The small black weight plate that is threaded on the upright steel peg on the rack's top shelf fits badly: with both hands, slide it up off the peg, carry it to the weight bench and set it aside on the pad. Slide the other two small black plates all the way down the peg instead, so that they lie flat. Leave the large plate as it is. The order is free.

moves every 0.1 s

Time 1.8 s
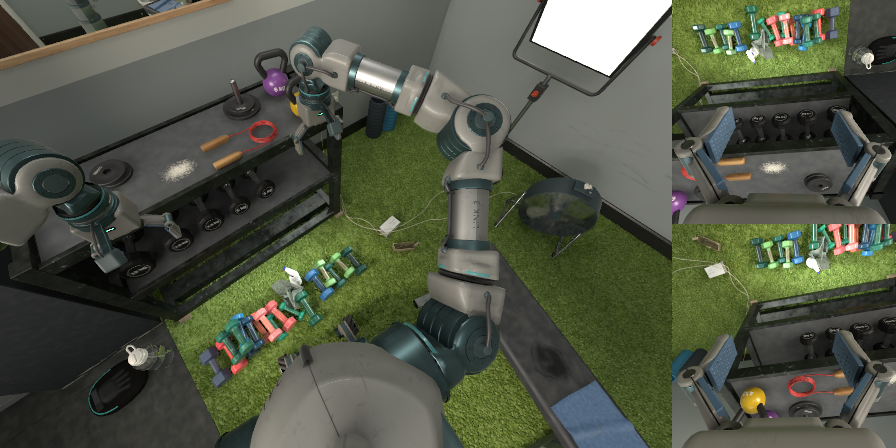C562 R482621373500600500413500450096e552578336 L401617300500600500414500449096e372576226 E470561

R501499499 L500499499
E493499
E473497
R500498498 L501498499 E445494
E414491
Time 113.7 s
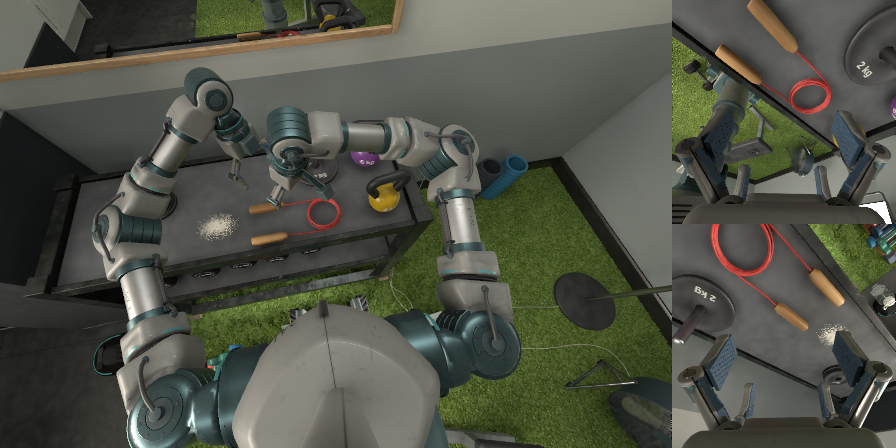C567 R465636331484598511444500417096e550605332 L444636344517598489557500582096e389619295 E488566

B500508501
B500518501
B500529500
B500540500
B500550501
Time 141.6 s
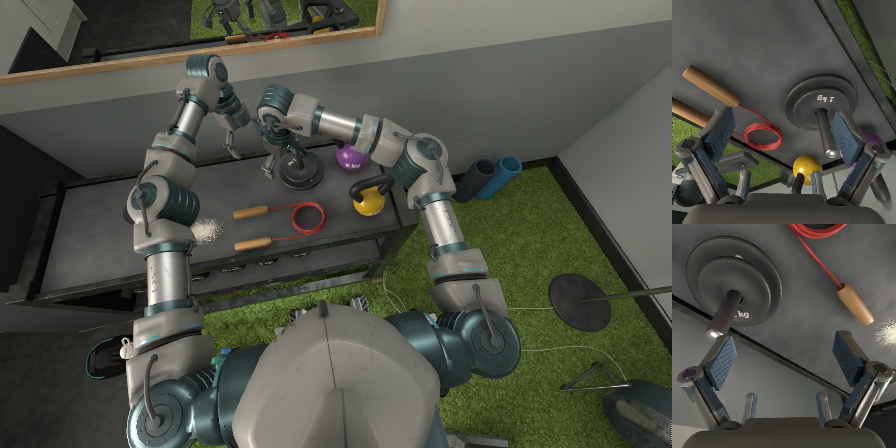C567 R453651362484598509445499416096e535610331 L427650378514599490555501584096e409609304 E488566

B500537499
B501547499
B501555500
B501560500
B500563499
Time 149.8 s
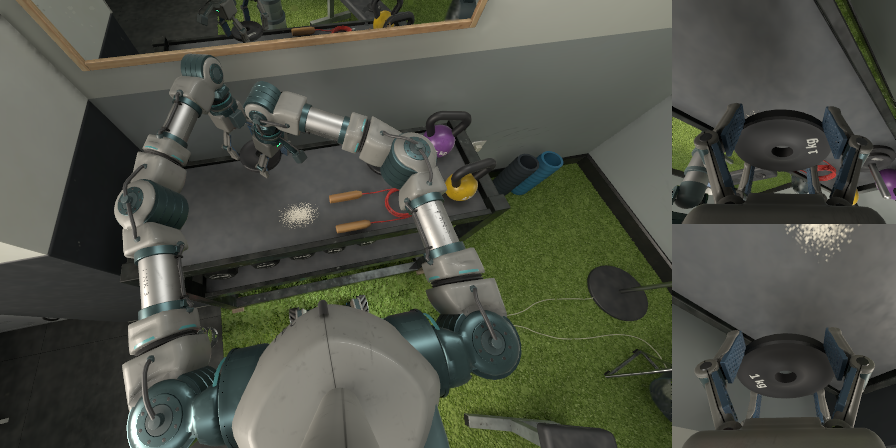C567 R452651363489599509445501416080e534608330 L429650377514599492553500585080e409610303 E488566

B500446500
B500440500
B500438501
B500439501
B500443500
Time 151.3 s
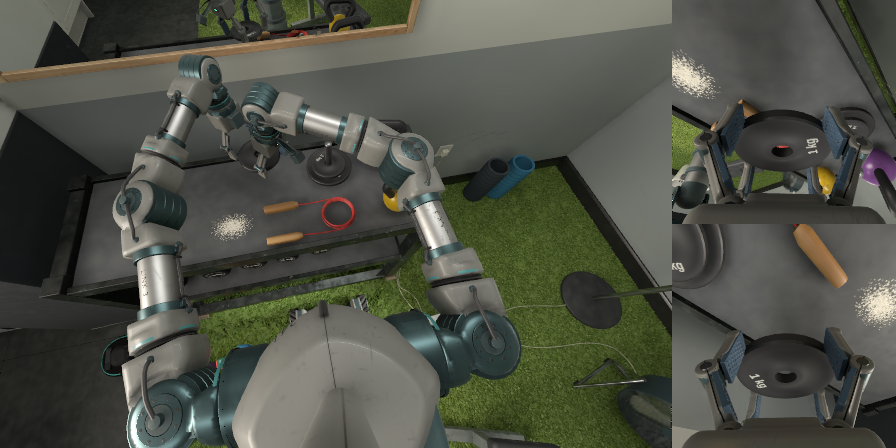C567 R449651362488599508445501416080e530608329 L426649376513599492553500585080e406610302 E488566

hold
hold
hold
hold
B500498500
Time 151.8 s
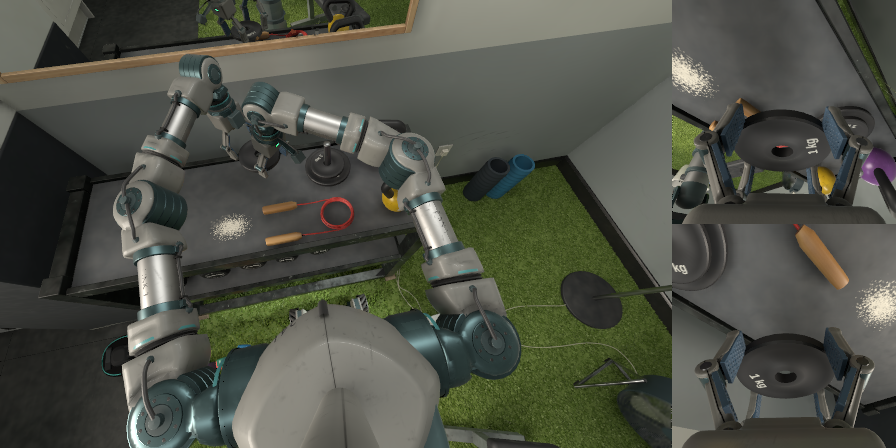C567 R449651362488599508445500416080e530608329 L425649376513599492553500585080e405610302 E488566

B500488500
B499473500
B499458501
B499448501
B498443500
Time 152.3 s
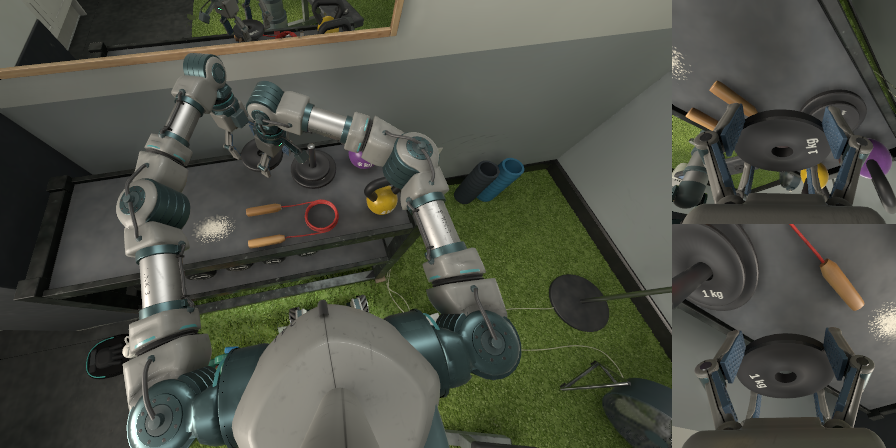C567 R452651363488599508445501416080e533608330 L429649377513599492553500585080e408610303 E488566

B498445500
B499452501
B499463500
B499477500
B501490500
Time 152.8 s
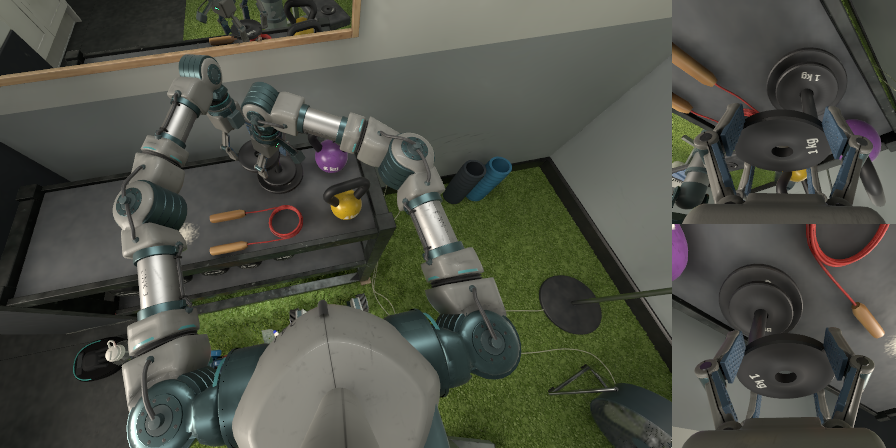C567 R446651362487599508445500416080e524608328 L423648375512599491553501585080e399610301 E488566

B506491500
B514481500
B518473500
B516474500
B509484500
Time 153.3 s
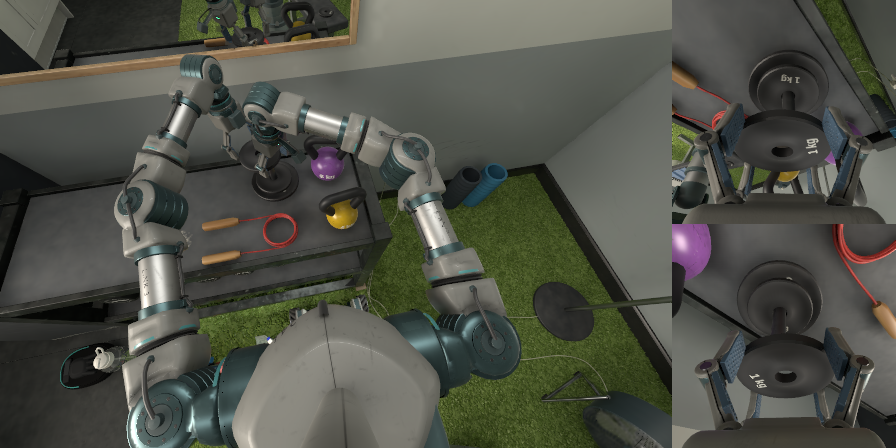C567 R450651362488599508445500416080e530608327 L427650376513599491553501585080e406610300 E488566

hold
hold
hold
hold
hold
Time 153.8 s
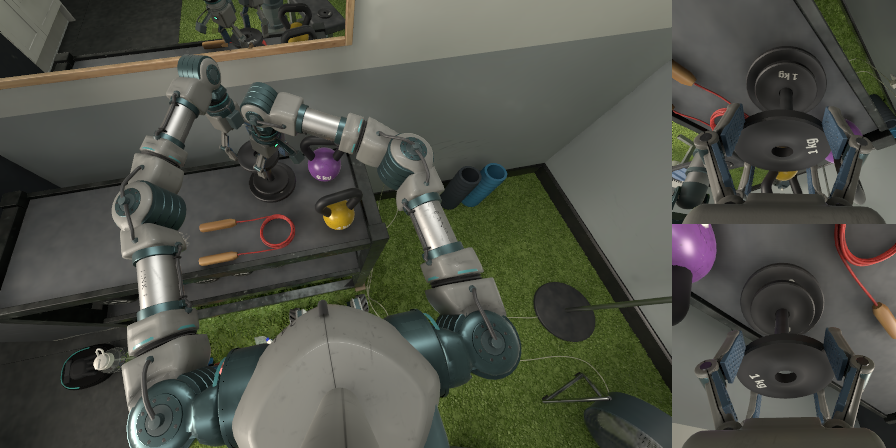C567 R448651362488599508445501416080e530608329 L425649376513599492553500585080e405610302 E488566

hold
hold
hold
hold
R497496503 L511498495
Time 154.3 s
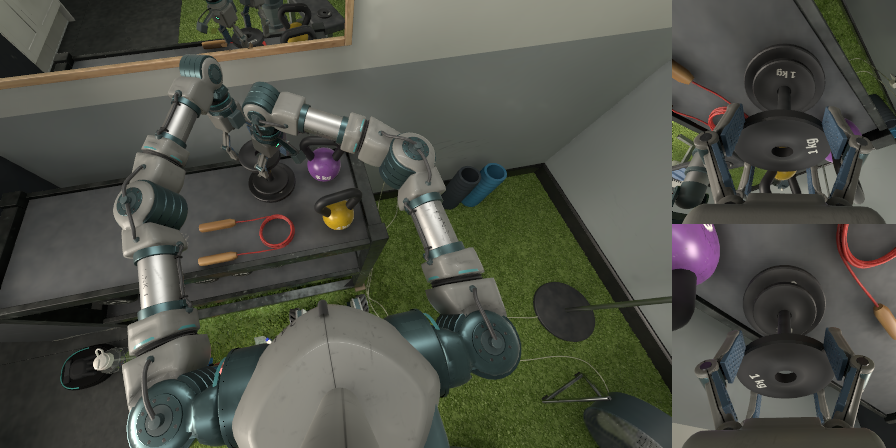C567 R449651362488599508445500416080e530608329 L426649376513599492553500585080e405610302 E488566

R497498503 L510500495
R498500503 L511503495
R499502503 L512505495
R498504503 L512506495
R497504502 L511506494
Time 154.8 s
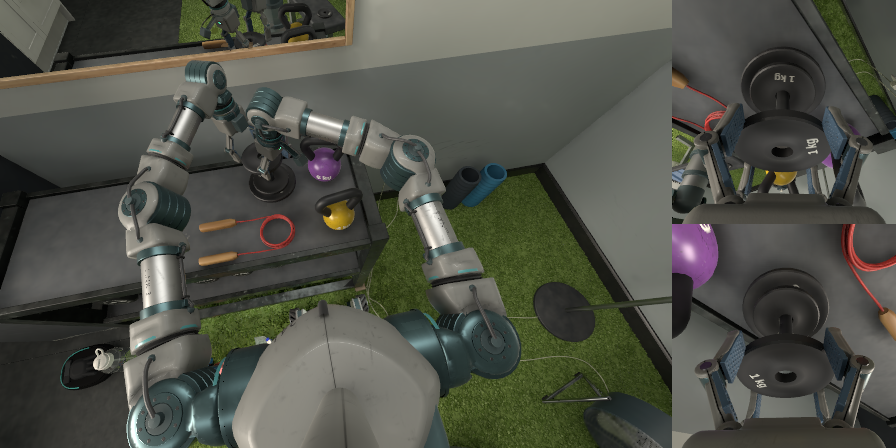C567 R450655363488599508445501416080e531610329 L426653377513599492553500585080e406612302 E488566

R497502502 L510504494
R497500502 L510502494
hold
hold
L510496494
hold
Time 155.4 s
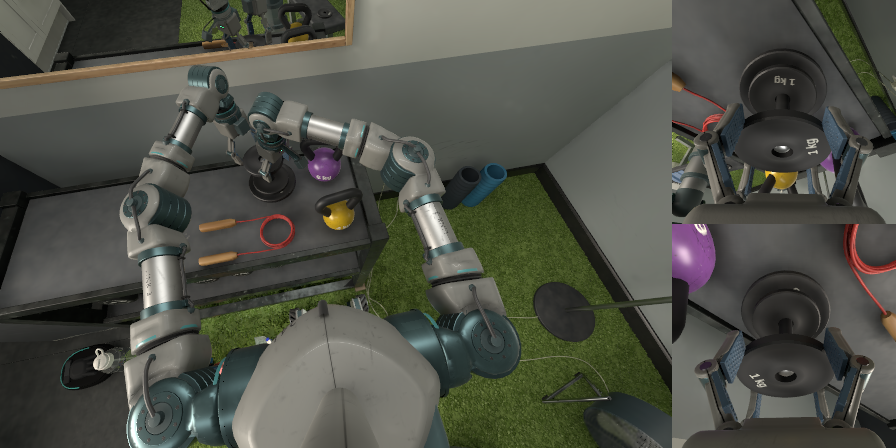C567 R450657363488599508445501416080e531611330 L426655377513599492553500585080e405613302 E488566

R496496502 L510498494
R496504502 L510506494
R497514502 L510516494
R496527503 L510528494
R496535503 L510536494
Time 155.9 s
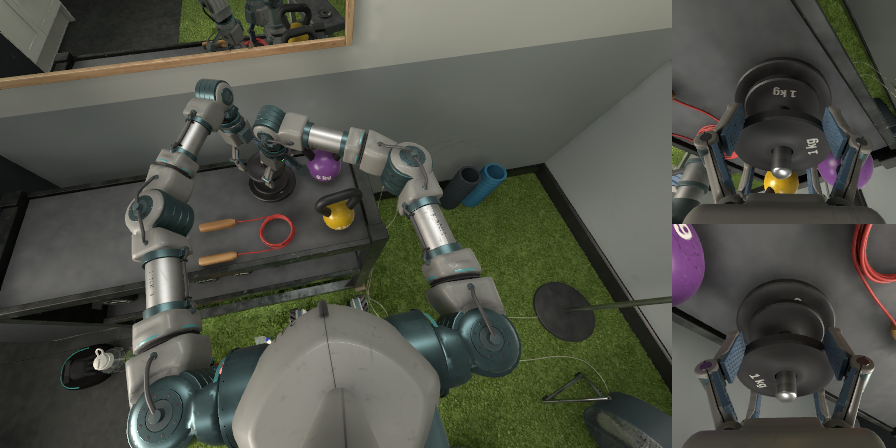C567 R450668363488599508446500416080e531615330 L426666377513599492553500585080e404618302 E488566

R496534503 L510536494
R496527503 L510530494
R496515503 L510518494
R496505503 L510507494
L510500494
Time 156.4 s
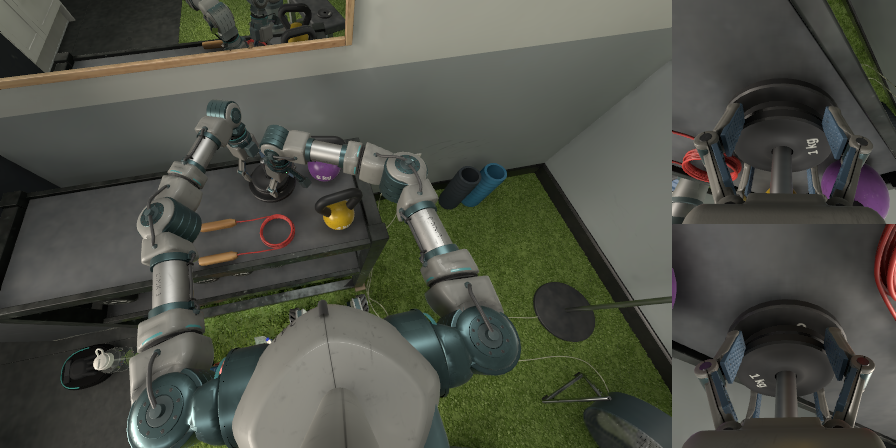C567 R449679363488599508446500416081e531623330 L426678377513599492553500585080e405626302 E488566

hold
hold
R499497501502501502507 L507499496499502498508
R502497499502501502515 L504498498499502498516
R505497497 L501497500
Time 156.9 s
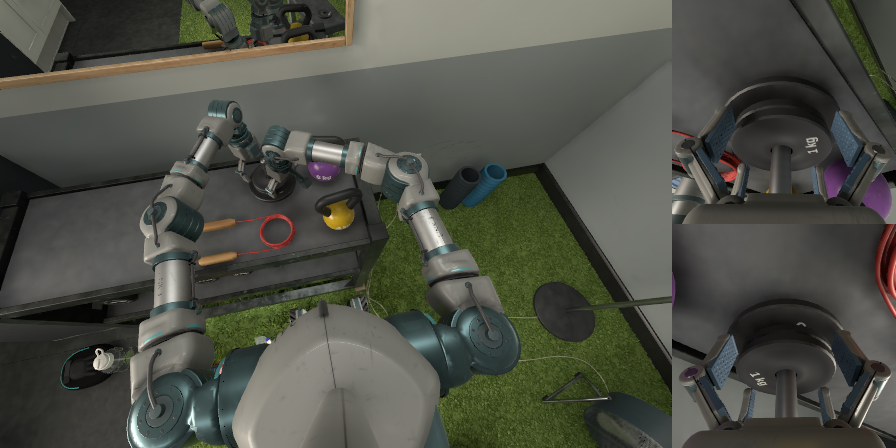C567 R450679363486599510445500416096e532623330 L427678377514599490554501584096e406626302 E488566

R506496496 L497496501
R504493497 L498493500
R503487498 L499486499
R503474498 L500474498
R503461498 L500461498
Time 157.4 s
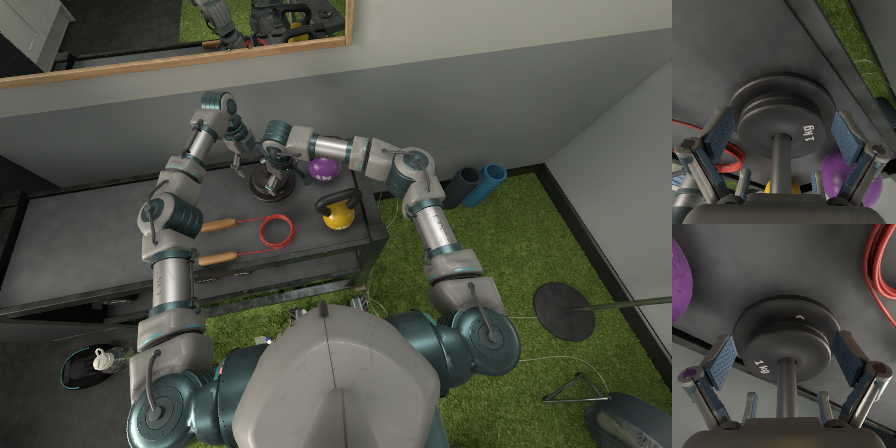C567 R451671362486598510445501417096e535620330 L426670378514599490554500584096e407623303 E488566

R502452498 L501451498e508472504
R501449499 L501449498
R501459499 L501458498
R501473499 L502473498
R501487499 L502487498
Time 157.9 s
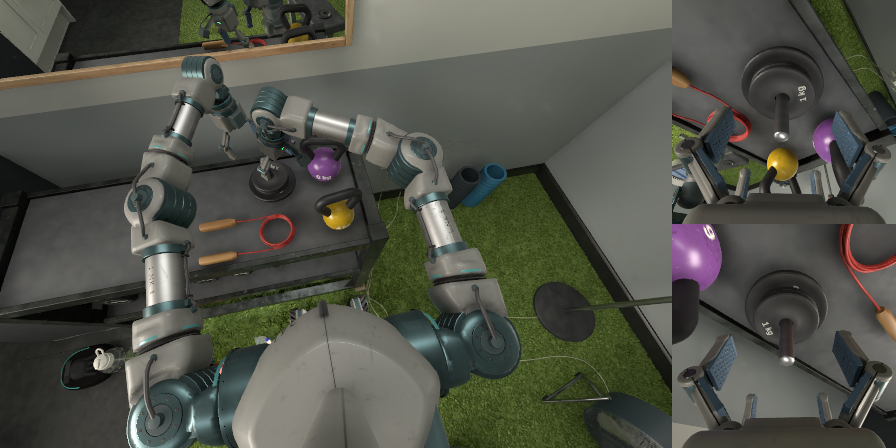C567 R451652362486598510445501417096e534609331 L426650378514599491554500584096e409610304 E488566

R501495499
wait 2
L501498497
hold
R502498499
hold
R502498500
hold
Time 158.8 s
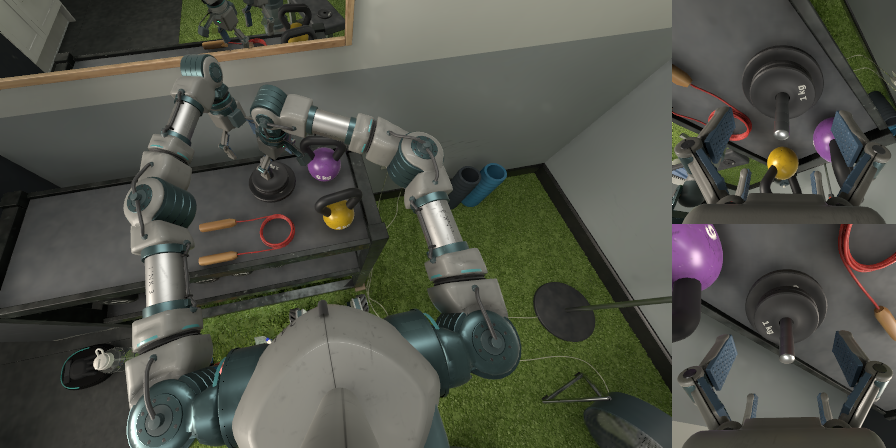C567 R451651362486599510445500417096e534608330 L425650378514599490554500584096e409610304 E488566

hold
hold
hold
hold
hold
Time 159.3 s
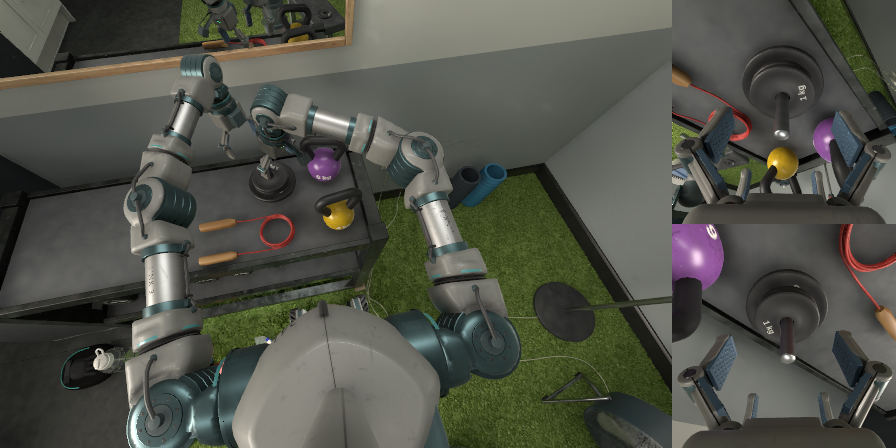C567 R451651362486599510445500417096e534608330 L425650378514599490554500584096e409610304 E488566

hold
hold
hold
hold
hold
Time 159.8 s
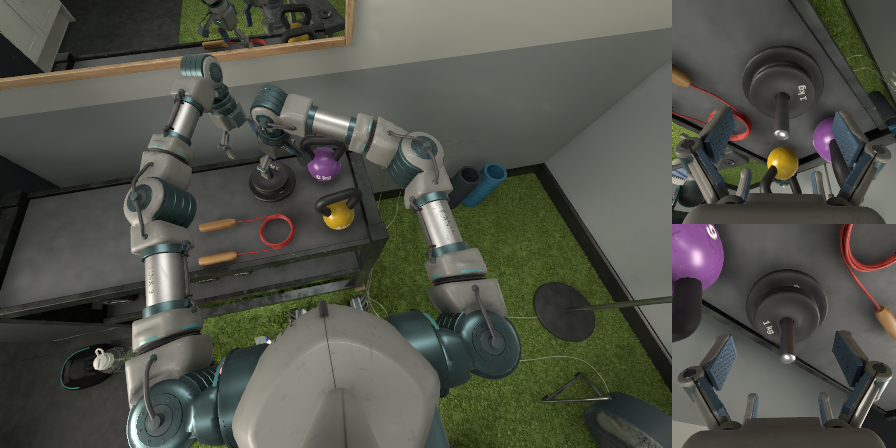C567 R451651362486599510445500417096e534608330 L425650378514599490554500584096e409610304 E488566

done
